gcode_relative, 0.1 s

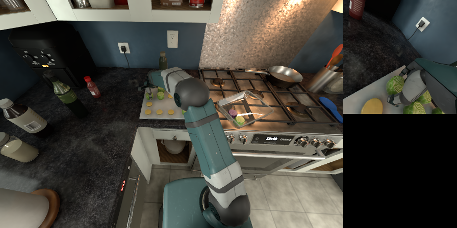R 682 329 953, -2 5 -100, 93 37 0, 39, tips 15 10 124, 15 84 125, 6 43 74. Base. Head 0 50. Camera 17 173 1539, 64 0 -77, 0 -100 0

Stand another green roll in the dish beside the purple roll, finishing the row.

G91 G1 X0.0 Y0.0 Z0.0 A0.0 B0.0 C0.0 S33.2
M100 (thumb) -0.1 5.9 0.0
M100 (index) 0.0 -5.2 0.0
